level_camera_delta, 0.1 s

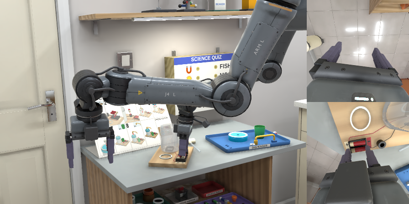R 106 510 1485, -10 100 2, 24 1 97, 46. L -181 340 946, -6 99 15, 96 2 28, 94. Base. Camera 570, -1 20 98, 100 4 0

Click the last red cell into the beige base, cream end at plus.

R503506500500500499476 L502501501500500500500 B500500500
